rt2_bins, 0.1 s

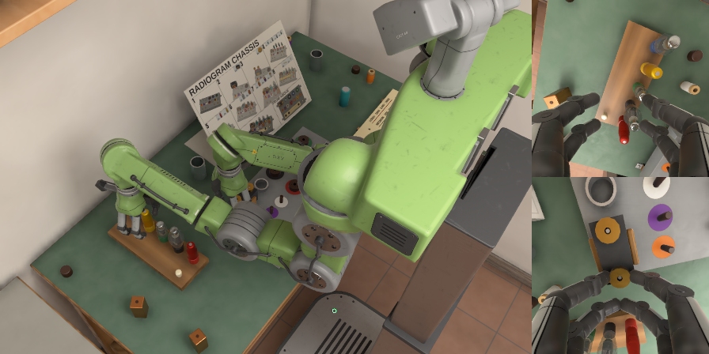R 436 75 124, 0 1 -100, -98 21 0, 19, tips 18 -18 146, 18 17 146, -18 6 142, -18 -7 143. L 552 282 184, 0 -1 -100, 33 -94 1, 50, tips 18 33 147, 18 -33 147, -18 -33 147, -18 33 147. Base. Camera -115 659 1341, 35 -47 -81, -79 -61 1

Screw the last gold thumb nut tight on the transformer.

0 130 126 128 128 128 86 248 128 128 128 128 128 128 128 128 128 128 128 128 128 128 128 128 128 128 153 128 128 128 128 128 128 128 128 128 128 128 128 128 128 128
